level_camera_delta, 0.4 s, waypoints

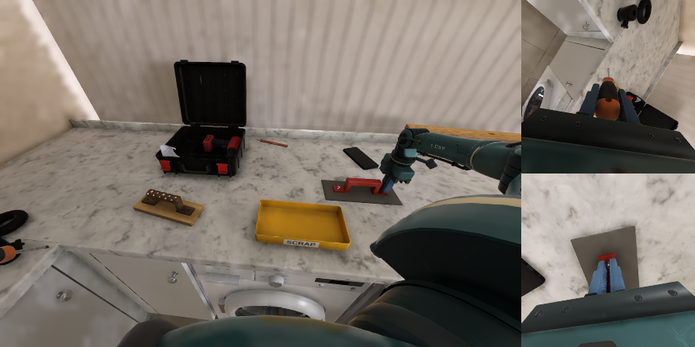R 462 490 508, 0 100 1, -8 1 -100, 8. L -424 274 132, -30 77 57, -27 -64 72, 32. Base. Head -28 40. Camera 521, 0 64 77, 100 0 0

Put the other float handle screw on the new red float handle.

R500502500500500500492 L500500500500500500468
